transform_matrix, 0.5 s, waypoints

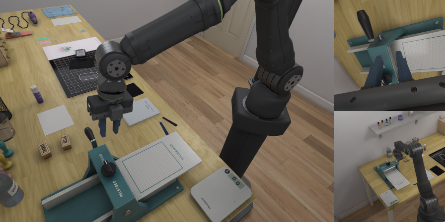R 389 -535 202, 14 -13 -98, -69 70 -19, 28. Camera 754 -318 671, -72 -10 -69, -19 98 6
matrix: -0.714 -0.687 0.136 0.389 -0.700 0.703 -0.128 -0.535 -0.007 -0.187 -0.982 0.202; gripper: 0.028

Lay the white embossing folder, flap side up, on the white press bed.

matrix: -0.713 -0.660 0.236 0.287 -0.701 0.674 -0.233 -0.569 -0.005 -0.332 -0.943 0.155; gripper: 0.000
